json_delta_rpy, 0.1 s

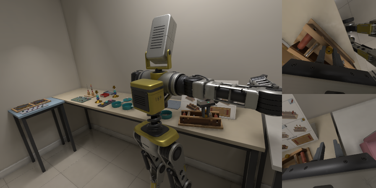R 439 -396 218, 70 12 -70, 18 -98 0, 29. L 320 -152 94, 0 0 -100, -87 48 0, 22. Base. Camera -583 -589 592, 60 74 -31, 75 -65 -11

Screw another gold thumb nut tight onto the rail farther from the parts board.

{"left": {"rotation": {"roll": 0.0, "pitch": 0.0, "yaw": -6.0}, "grip": 0.13}}
